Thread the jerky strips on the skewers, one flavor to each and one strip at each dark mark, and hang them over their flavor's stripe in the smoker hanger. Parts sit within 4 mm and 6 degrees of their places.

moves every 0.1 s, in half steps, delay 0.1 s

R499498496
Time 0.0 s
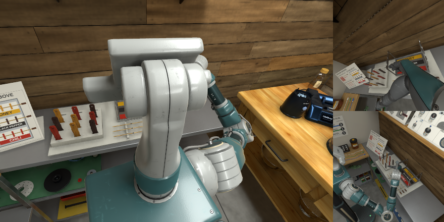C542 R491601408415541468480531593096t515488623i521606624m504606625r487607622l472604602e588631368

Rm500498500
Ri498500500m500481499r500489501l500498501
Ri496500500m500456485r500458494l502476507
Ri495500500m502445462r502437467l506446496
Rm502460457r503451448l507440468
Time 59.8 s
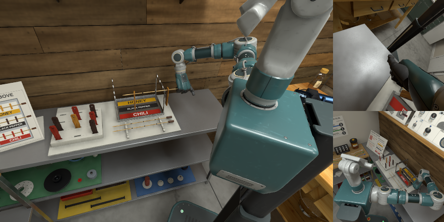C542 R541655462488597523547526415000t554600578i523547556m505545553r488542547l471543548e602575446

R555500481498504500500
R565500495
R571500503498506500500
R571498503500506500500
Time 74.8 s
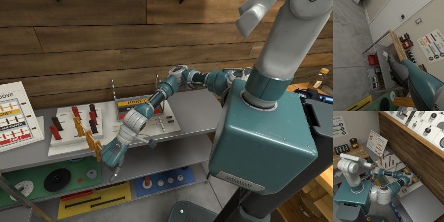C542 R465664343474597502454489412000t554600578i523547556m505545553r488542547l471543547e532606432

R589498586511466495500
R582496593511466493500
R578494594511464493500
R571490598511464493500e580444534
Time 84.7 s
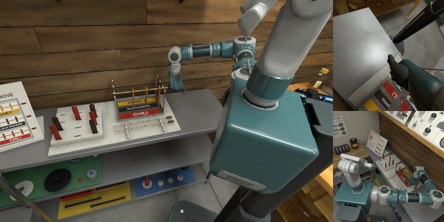C542 R525649463472588539547548426000t554600578i523547556m505544553r488542547l471543547e601575447

R484492551514500505500
R484494551514502505500
R485494549512502507500
R487494548512500505500
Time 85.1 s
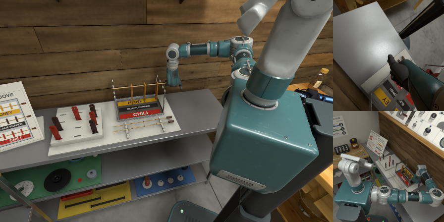C542 R521648475469583547545556431000t554600578i523547556m505544553r488542547l471543547e598576448

R486492545512500505500
R489494538511500503500l500501499
R491494529509500504500
R496496517
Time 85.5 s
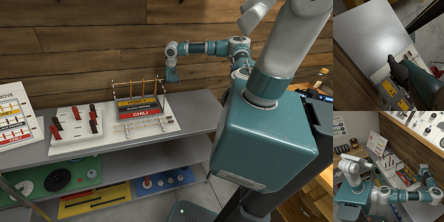C542 R519647484467578553544563435000t554600578i523547556m505544553r488542547l471543547e595576448

R498496509503500503500
R499498502
R500498500
hold
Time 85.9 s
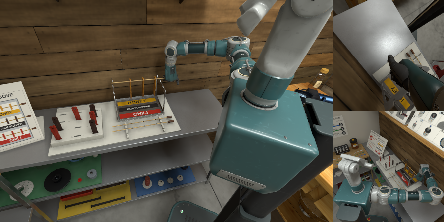C542 R518646487466576555543564437000t554600578i523547556m505544553r488542547l471543546e595576449

hold
R500498502500502500500
R498498509
R495498520501502498500
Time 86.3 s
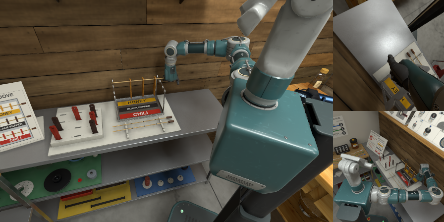C542 R518646487466577555542564436000t554600578i523547556m505544553r488542547l471543546e594576449

R491498531
R489498538501502498500
R489498540
R490498537500502500500e467496508
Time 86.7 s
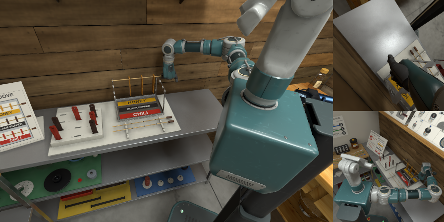C542 R516647495469577556543564436000t554600578i523547556m505544553r488542547l471543546e590577450

R492500535500502500500e468500504
R493500529502502500500e468502506
R496508517
R498508509502502500500
